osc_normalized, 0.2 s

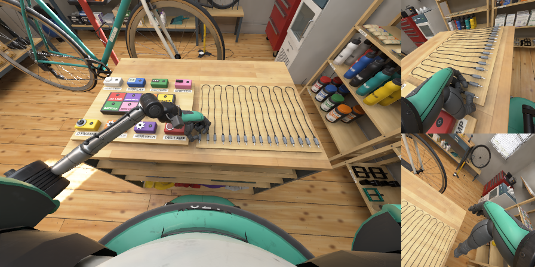R 572 -300 431, 0 0 -100, 100 0 0, 96, tips 15 -12 123, 21 106 124, 4 106 125, -13 107 122, -28 104 102. L 377 19 18, -28 -25 -93, -67 74 0, 10, tips 17 -29 106, 18 -65 108, 6 -44 74, -10 -40 66, -21 -39 60. Base. Head 3 53. Camera 121 4 472, 51 3 -86, 5 -100 -1

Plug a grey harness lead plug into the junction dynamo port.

[0.000, 0.000, 0.000, 0.000, 0.000, 0.000, -1.00, 0.000, 0.000, 0.000, 0.000, 0.000, 0.000, 0.000, 0.000, 0.000, 0.000, 0.000, 0.000, 0.000, 0.000, 0.000, -0.003, -0.025, -0.029, 0.000, 0.000, 0.000, 0.80, 0.000, 0.000, 0.000, 0.000, 0.000, 0.000, 0.000, 0.000, 0.000, 0.000, 0.000, 0.000, 0.000, 0.000, 0.000, 0.000, 0.000, 0.000, 0.000, 0.000]
